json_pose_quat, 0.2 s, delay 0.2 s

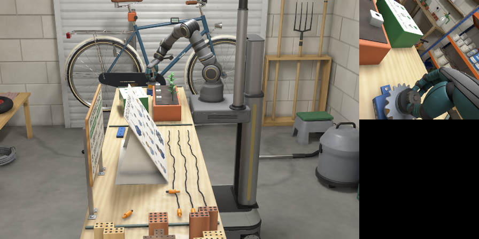R 390 -247 99, 0 0 -100, 87 50 0, 20, tips 12 23 104, 21 55 105, 6 56 105. Base. Camera 383 2316 766, -6 -94 -34, -100 6 0
{"arm": {"position": [0.390, -0.247, 0.099], "rotation": [0.002, 0.500, 0.866, -0.001], "gripper": 0.020, "thumb": [0.012, 0.023, 0.104], "index": [0.021, 0.055, 0.105], "middle": [0.006, 0.056, 0.105]}, "base": [0.000, 0.000, 0.000]}

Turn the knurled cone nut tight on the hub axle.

{"arm": {"position": [0.388, -0.245, 0.099], "rotation": [-0.001, 0.785, 0.620, -0.001], "gripper": 0.005, "thumb": [0.015, 0.042, 0.098], "index": [0.018, 0.045, 0.101], "middle": [0.004, 0.046, 0.101]}}
